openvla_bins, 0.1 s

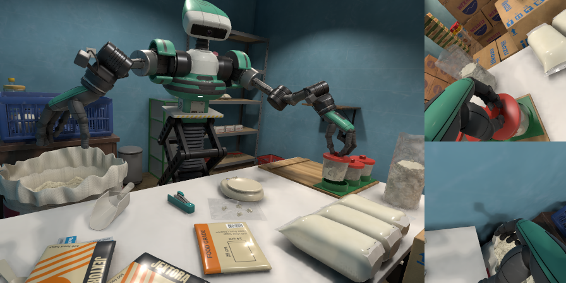R -340 0 577, -7 100 5, -100 -7 4, 85, tips 15 -3 124, 21 97 126, 4 97 126, -13 98 122, -27 94 107. L 420 35 852, -7 97 23, -76 -21 61, 12, tips 16 -35 123, 24 -60 124, 6 -64 125, -10 -43 56, -22 -42 51. Base. Camera 1083, 7 -97 -22

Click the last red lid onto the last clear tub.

128 128 128 128 128 128 226 128 128 128 128 128 128 128 128 128 128 128 128 128 128 128 128 128 127 128 128 128 1 128 128 128 128 128 128 128 128 128 128 128 128 128 128 128 128 128 128
